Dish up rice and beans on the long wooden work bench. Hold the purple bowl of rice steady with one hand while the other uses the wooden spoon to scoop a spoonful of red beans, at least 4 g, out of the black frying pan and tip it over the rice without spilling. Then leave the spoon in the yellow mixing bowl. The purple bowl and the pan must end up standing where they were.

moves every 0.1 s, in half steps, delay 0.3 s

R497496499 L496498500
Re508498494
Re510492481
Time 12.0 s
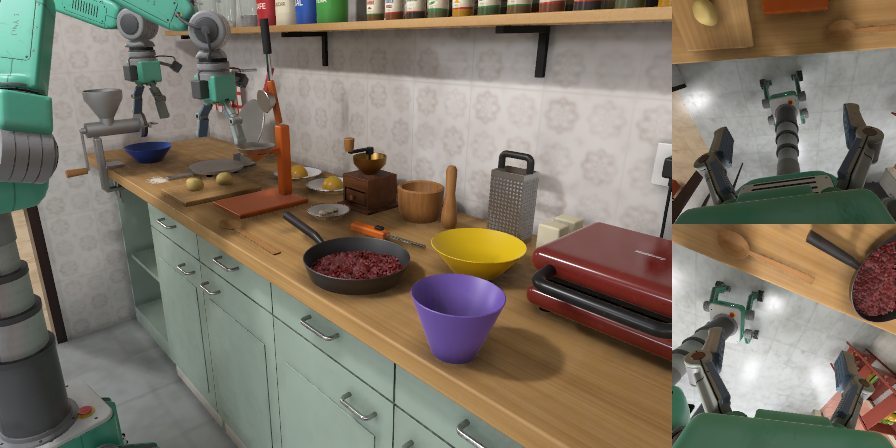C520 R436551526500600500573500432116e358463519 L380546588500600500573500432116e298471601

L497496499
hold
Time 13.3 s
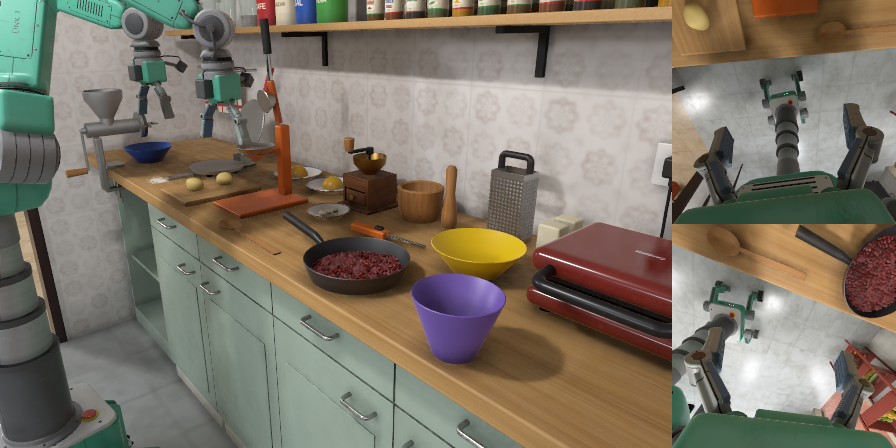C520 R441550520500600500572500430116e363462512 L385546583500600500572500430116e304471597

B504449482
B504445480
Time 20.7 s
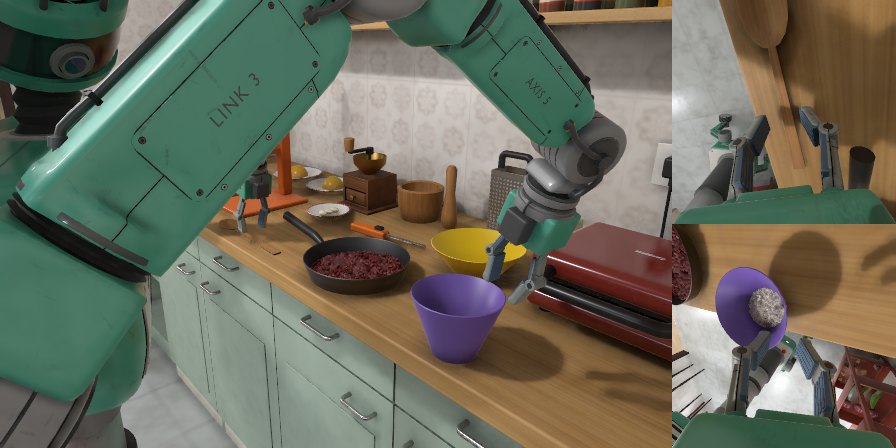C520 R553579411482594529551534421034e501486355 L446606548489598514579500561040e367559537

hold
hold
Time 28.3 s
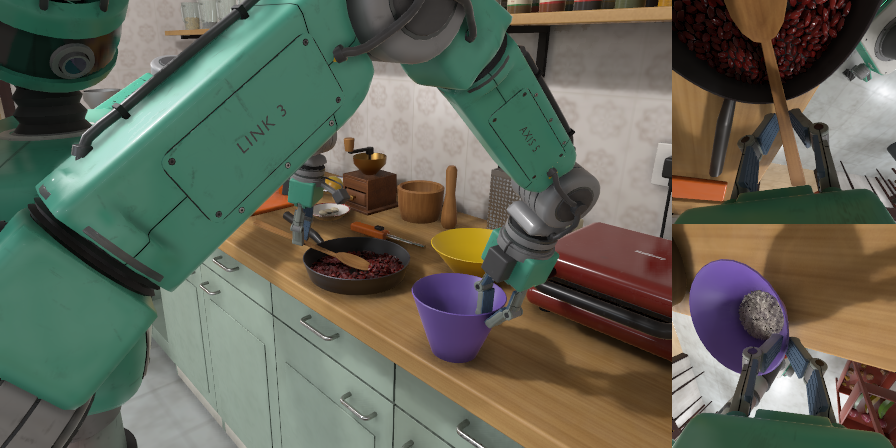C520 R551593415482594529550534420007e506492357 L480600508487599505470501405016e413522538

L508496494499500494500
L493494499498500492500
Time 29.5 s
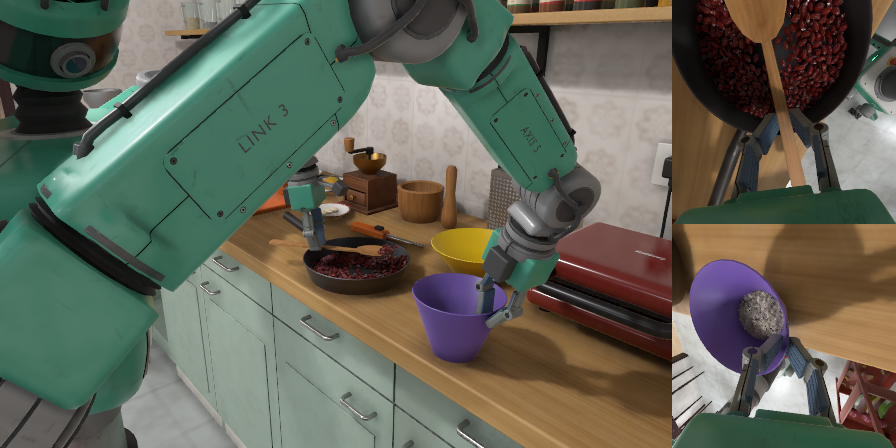C520 R551593415482594529550534420007e506492357 L487601506518598495470501405016e401530541

L499480498
L499492498
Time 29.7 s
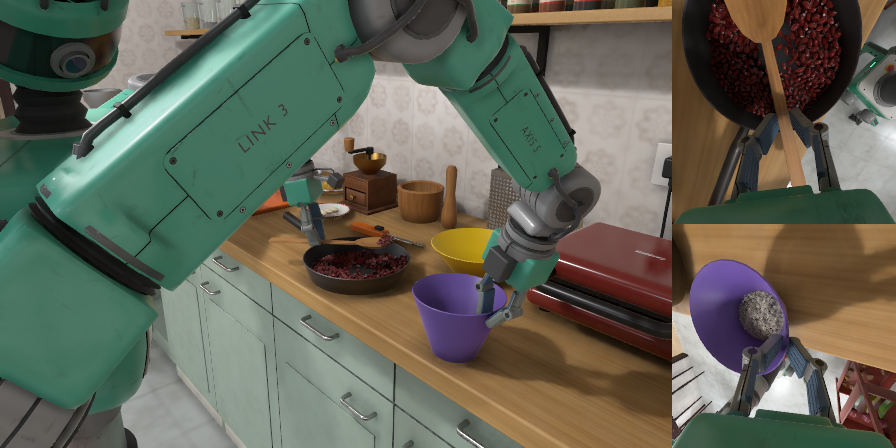C520 R551593415482594529550534420007e506492357 L486599506522597494470501405016e397531542

hold
hold
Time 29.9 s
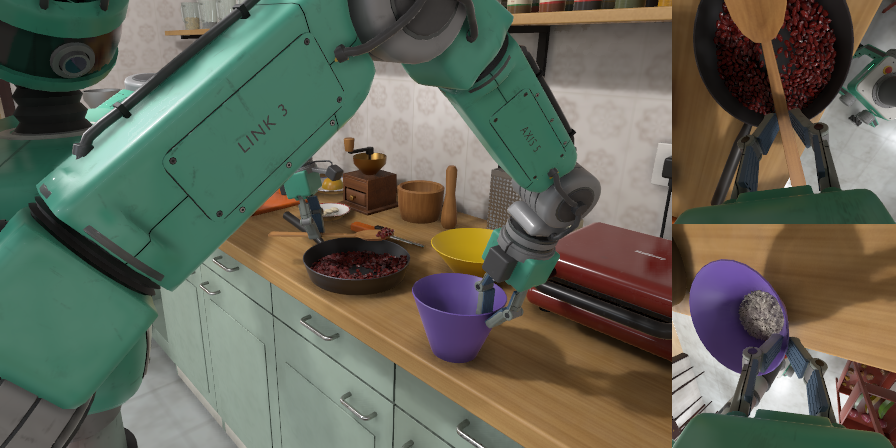C520 R551593415482594529550534420007e506492357 L486594505523597494470501405016e396530542

hold
L500494491
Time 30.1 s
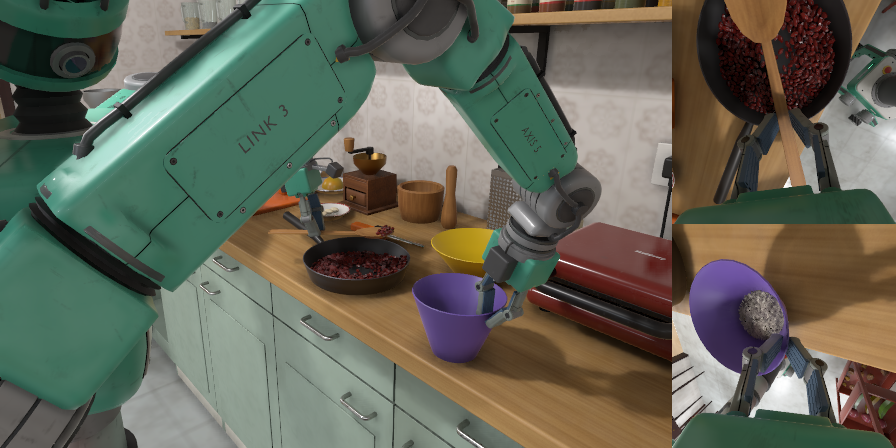C520 R551593415481594529550535420007e506492357 L486594506523597494470501405016e396530541

L502490483500502500500
L506484469
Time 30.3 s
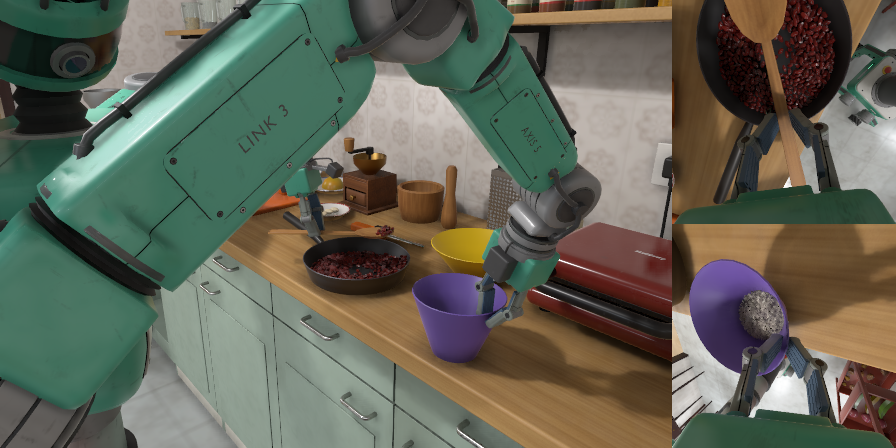C520 R551593415481594529550534420007e506492357 L486594506523597494470501405016e396530541

L512480458499504498500
L516476444500506496500
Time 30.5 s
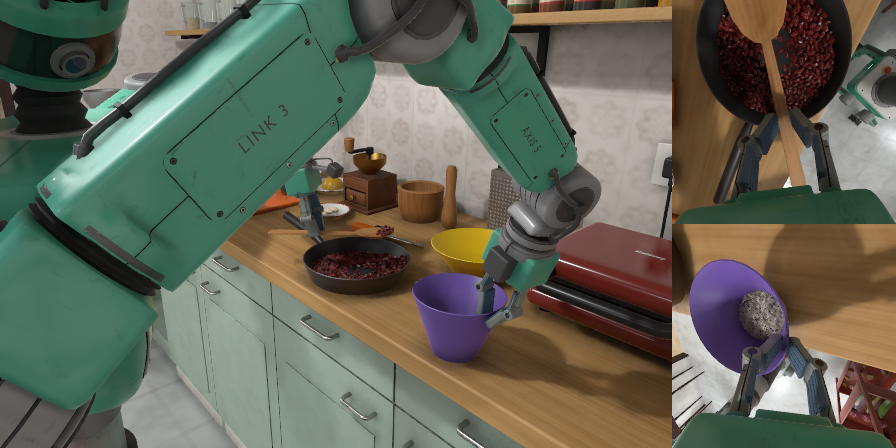C520 R551593415481594529550534420007e506492357 L486594505523597494470501405016e397530541

L516474433500506496500
L519476424499506498500e554472487
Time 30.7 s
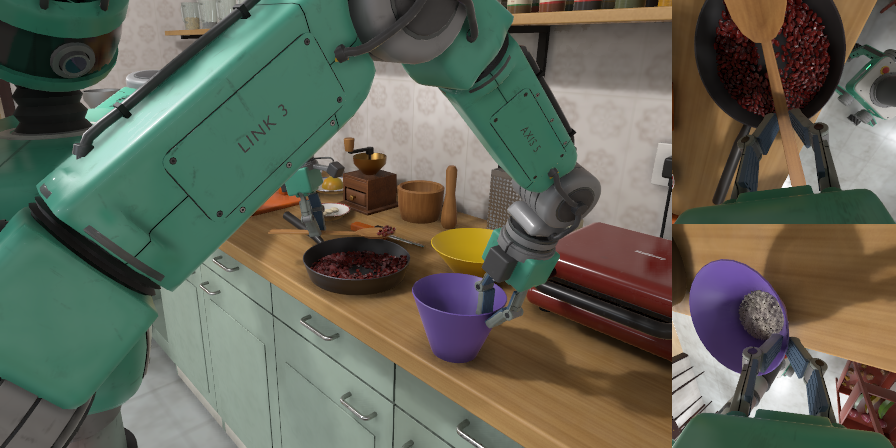C520 R551593415482594529550534420007e506492357 L487593503523597493469501405016e399528541

L521480421497506499500
L523486420497508499500
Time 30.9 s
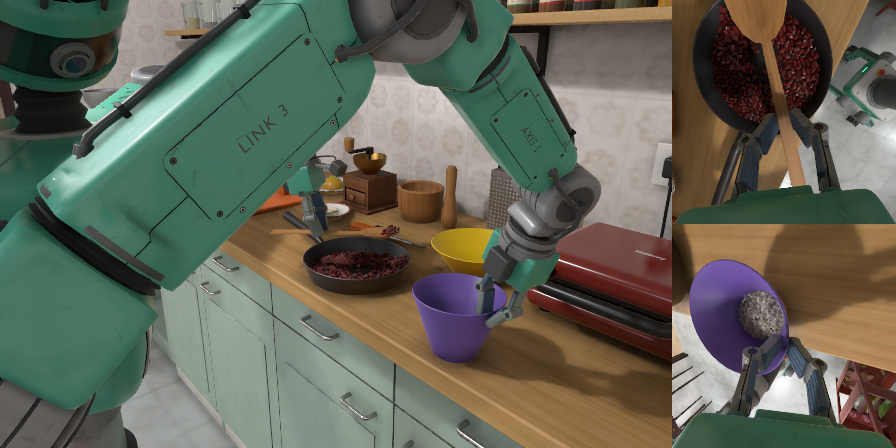C520 R551593415481594529550534420007e506492357 L488591499523597493468501405016e402525540

L523488420499508498500
L522492418499508498500
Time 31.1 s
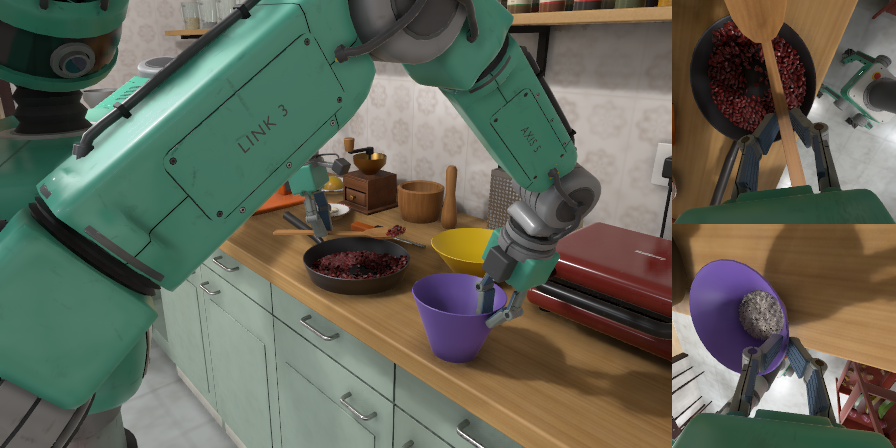C520 R551593415482594529550534420007e506492357 L491588490524597492465501406016e408522539

L522494418500506500500e574476468
L522496418500506500500e573480463
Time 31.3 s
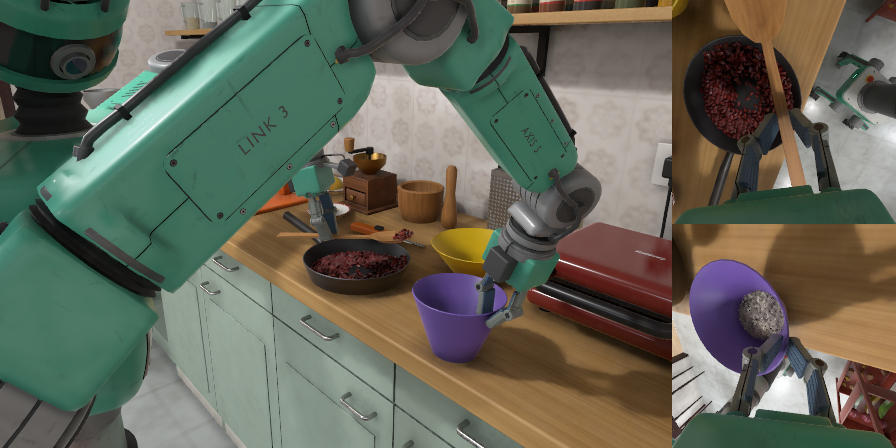C520 R551593415481594529550535420007e506492357 L493587484524597491464501407016e415518537

L523496420500508500500e573482459
L523496420499508498500e568484457
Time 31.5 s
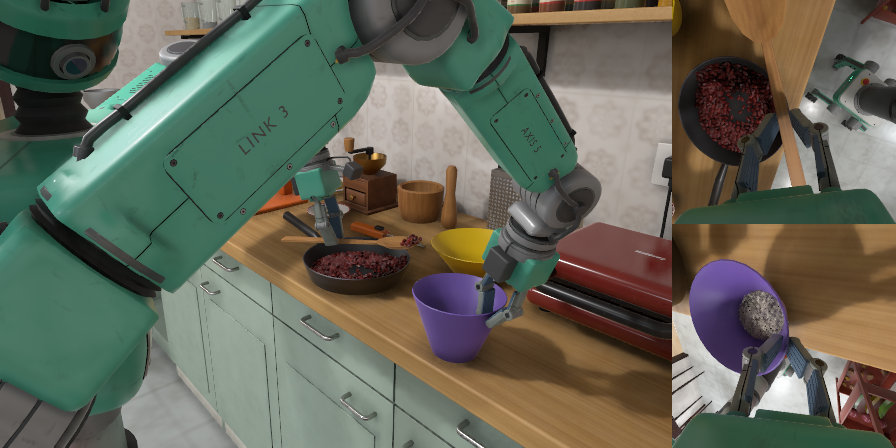C520 R551593415481594529550535420007e506492357 L496587474524597491460501408016e422514534

L522496423500506500500e567486455
L520496431498506501500
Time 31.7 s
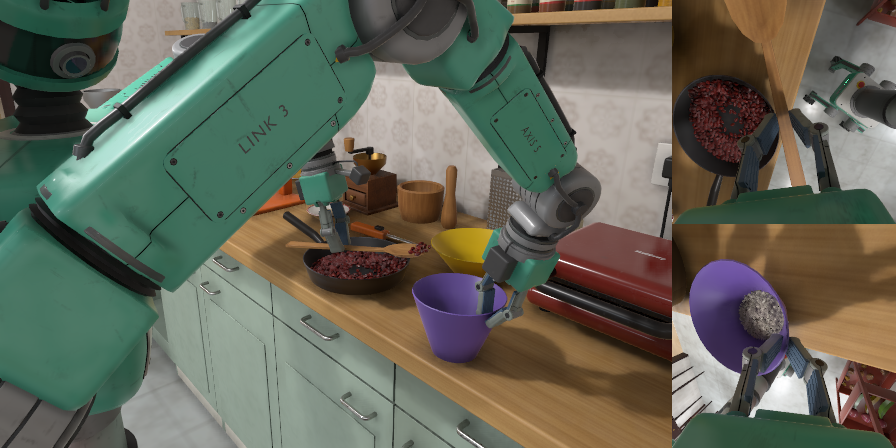C520 R551593415481594529550534420007e506492357 L498586468523597491459501409016e430511530

L516492440496504505500
L510490454491502509500
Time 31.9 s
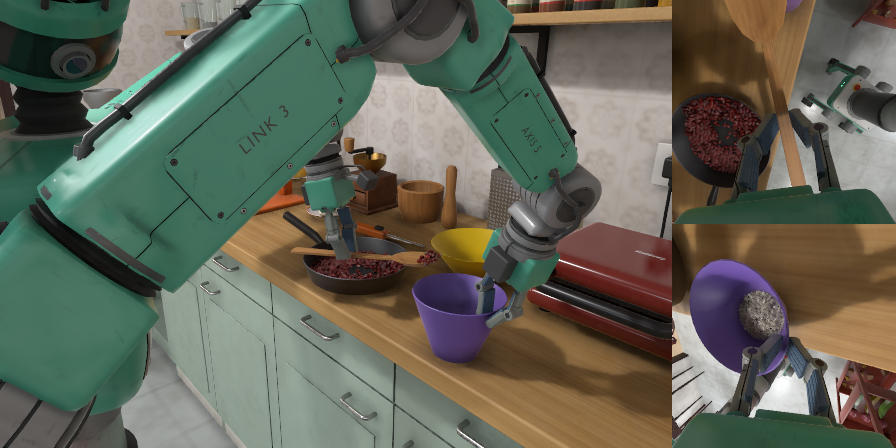C520 R551593415481594529550534420007e506492357 L502586457523597490456501410016e438509525

L503488467490500515500
L500486479484498522500
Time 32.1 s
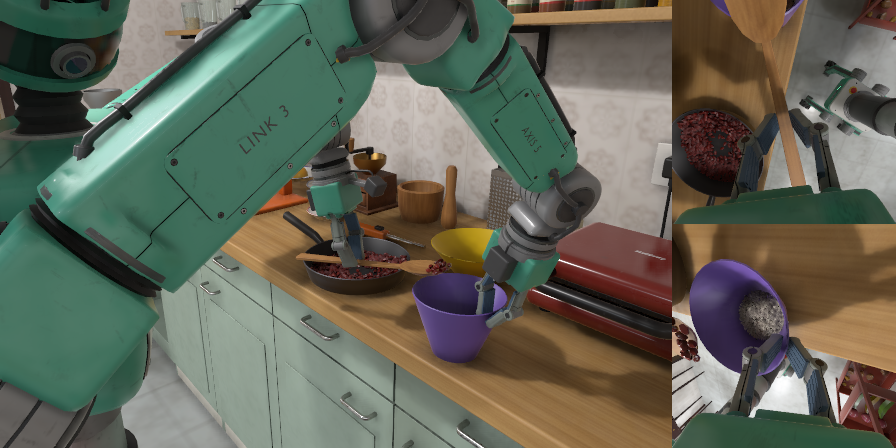C520 R551593415481594529550534420007e506492358 L504586452522597490455501411016e444508520

L498484488482494525500
L497482495479494529500e510536510
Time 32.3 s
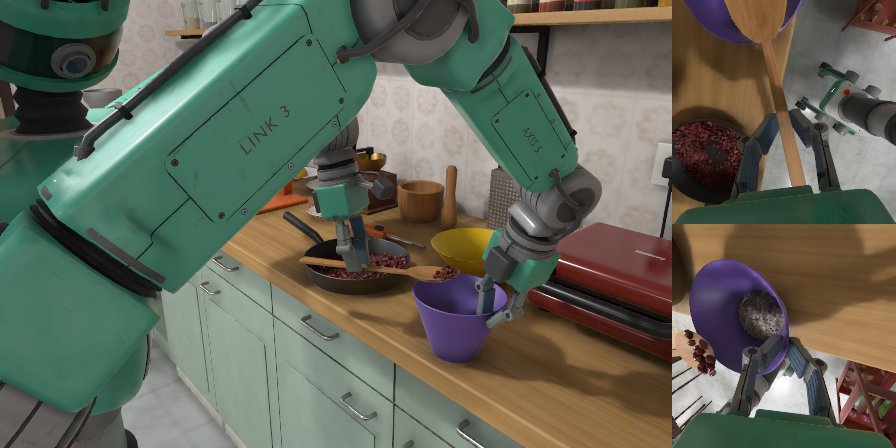C520 R551593415481594529550535420007e506492358 L505586445519597487453497412016e448507517

L497480495478494532500e512540510
L499480494477494533500e514538506
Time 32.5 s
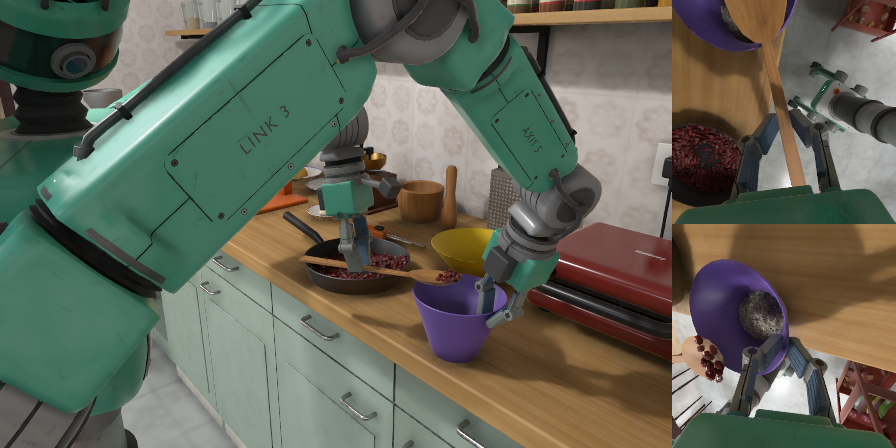C520 R551593415482594529550534420007e505492358 L506584443512598482454489412016e449508517

L501480493477494533500e517536502
L502478495478494532500e519536501
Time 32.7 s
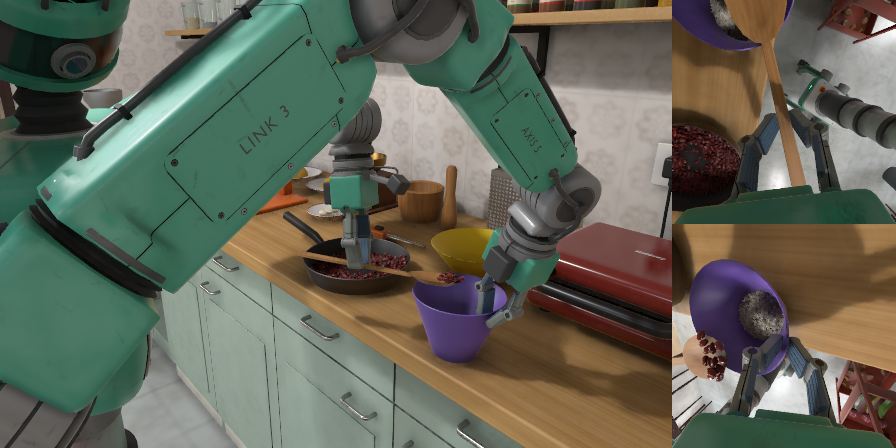C520 R551593415482594529550534420007e505492358 L506583442505597477457481412016e450511518

L500480496479492534500
L503480496478492532500
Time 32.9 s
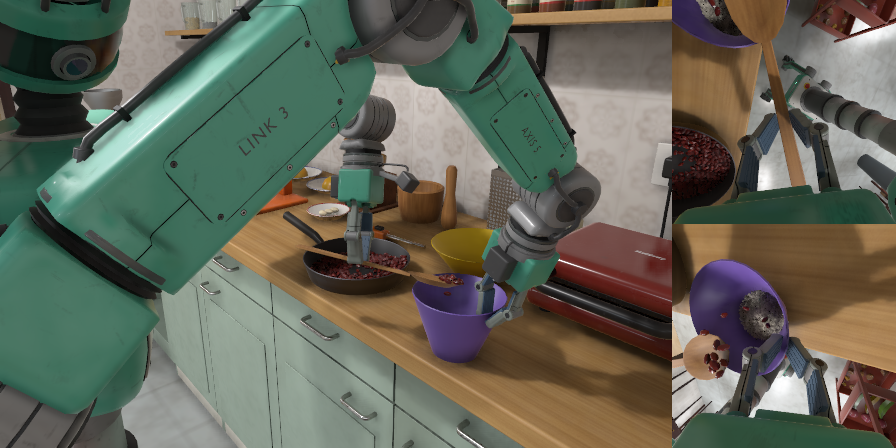C520 R551593415482594529550534420007e505492358 L506581442492594467464466413016e451515519

L505482497478494532500
L506482499478494532500
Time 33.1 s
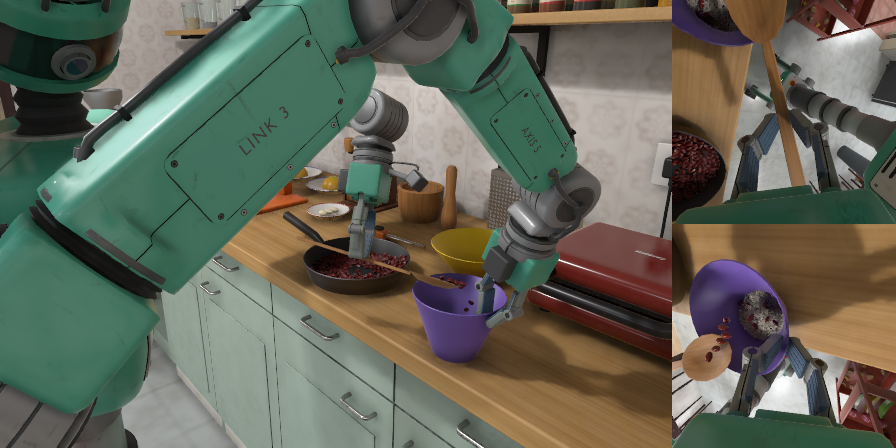C520 R551593415482594529550534420007e505492358 L506579442482589459470455416016e453518519

L506484499480494531500
L504486500482494525500
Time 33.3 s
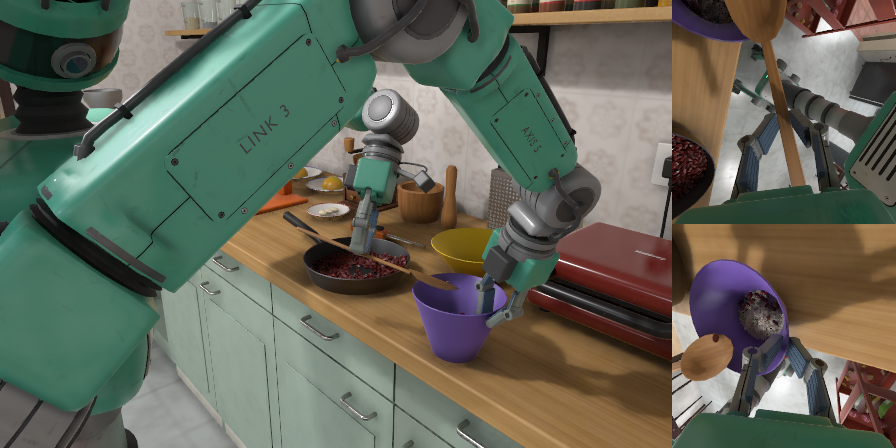C520 R551593415482594529550534420007e505492358 L506577442473583451479445419016e454521519

L504490498486496521500
L502492499491498514500
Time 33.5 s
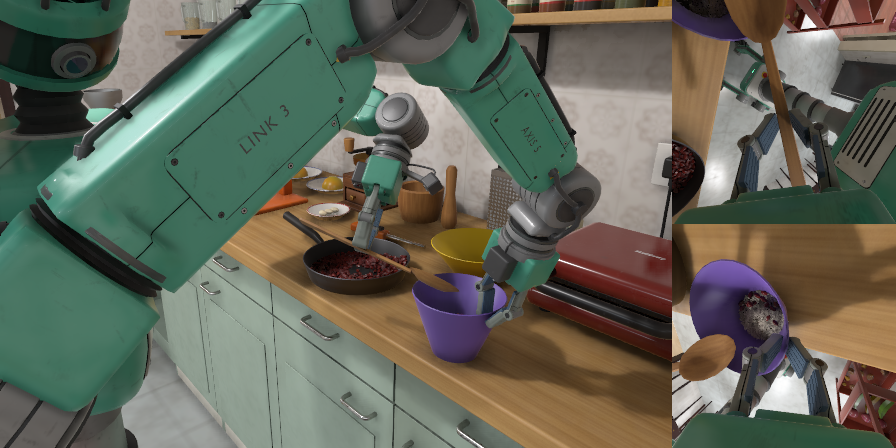C520 R551593415482594529550534420007e505492358 L507576442465575444487437424016e456524519

L501494497494498510500
hold
